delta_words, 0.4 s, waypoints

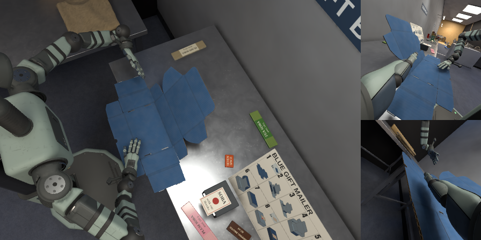R -177 1317 361, 4 90 44, 11 -45 89, 23, tips 47 87 62, 23 119 84, 3 126 88, -15 121 82. L -217 1165 730, -39 43 -82, -91 -2 42, 22, tips 47 -87 62, 22 -118 84, 4 -126 89, -15 -121 82. Base. Camera 2097, 4 92 39, 100 -4 0

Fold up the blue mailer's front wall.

R left 29 down 5 near 18 tipaway 3 ccw 2 open 1t499501500i500502497m500501498r500500500 L right 3 down 20 near 17 tipaway 8 cw 7 tipright 9 open 1t499500501i500498497m500497496r500500500 B500500500
